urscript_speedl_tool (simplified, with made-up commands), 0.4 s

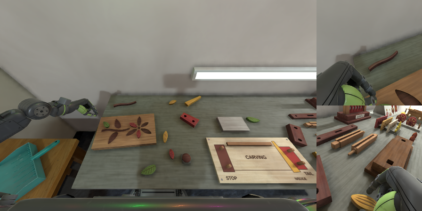R 828 568 148, -6 91 41, 97 -3 23, 19, tips 15 23 124, 16 71 126, 6 43 74, -10 40 66, -21 39 59. L -343 459 345, 41 91 1, 2 1 -100, 0, tips 15 -40 124, 18 -51 125, 6 -44 68, -10 -42 60, -22 -40 54. Base. Head 0 49. Camera 1329, 0 75 66, 100 0 0

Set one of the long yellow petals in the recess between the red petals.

right: speedl(in_tool([0.000, 0.000, 0.000, 0.00, 0.00, 0.00]), a=5)
right: rq_move(229)
right: set_thumb([0.000, 0.008, 0.000])
right: set_index([0.000, -0.013, 0.000])
right: set_middle([0.000, 0.000, 0.000])
right: set_ring([0.000, 0.000, 0.000])
right: set_little([0.000, 0.000, 0.000])
left: speedl(in_tool([0.000, 0.000, 0.000, 0.00, 0.00, 0.00]), a=5)
left: rq_move(255)
left: set_thumb([0.000, 0.000, 0.000])
left: set_index([0.000, 0.000, 0.000])
left: set_middle([0.000, 0.000, 0.000])
left: set_ring([0.000, 0.000, 0.000])
left: set_little([0.000, 0.000, 0.000])
set_base([0.000, 0.000, 0.000])
set_head([0.00, 0.00])
